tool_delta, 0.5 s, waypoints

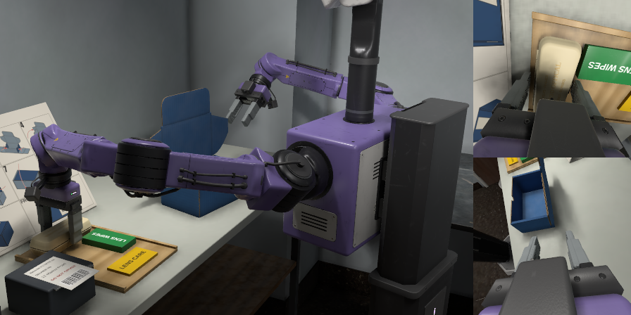R 8 468 1709, -47 64 -61, -78 2 63, 50. L -392 602 1212, 0 100 1, 89 0 -45, 76. Base. Camera 1475, 0 33 95, 100 -1 0

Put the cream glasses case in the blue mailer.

R500500500 L500500477500499500475 B500500500
